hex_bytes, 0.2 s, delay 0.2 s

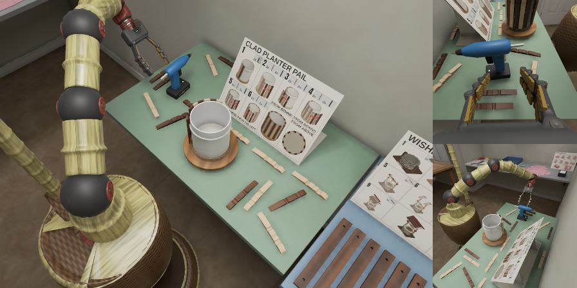R -243 885 976, 56 65 -51, -68 1 -73, 76. Base. Camera 1001, 0 83 55, 100 0 0

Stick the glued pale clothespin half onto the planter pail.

7EC9598B07604BD93CBAE800800800
